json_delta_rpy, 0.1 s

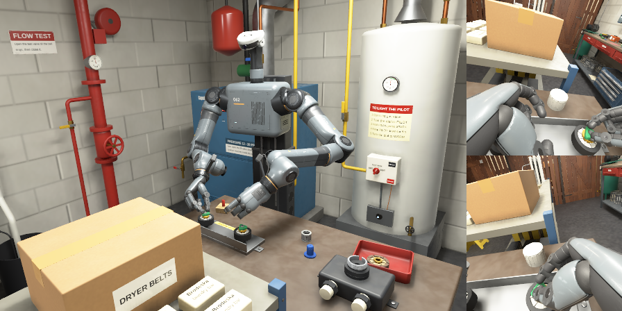R 621 95 922, 25 70 -67, 93 -38 -5, 0, tips 19 37 124, 25 58 125, 6 44 75, -13 40 67. L 617 216 951, -1 -74 -67, -99 -7 9, 20, tips 17 -21 108, 26 -71 109, 6 -44 75, -13 -40 66. Camera 1458 803 1443, -79 -54 -28, -55 83 -5

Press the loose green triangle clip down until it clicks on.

{"right": {"position": {"x": 0.7, "y": -0.1, "z": -1.0}, "thumb": {"thumb_x": 0.0, "thumb_y": 2.3, "thumb_z": -0.9}, "index": {"index_x": -1.0, "index_y": -1.8, "index_z": -0.9}, "middle": {"middle_x": 0.0, "middle_y": 0.0, "middle_z": -2.0}, "ring": {"ring_x": 0.0, "ring_y": -0.3, "ring_z": -2.9}}, "left": {"grip": 0.21}}
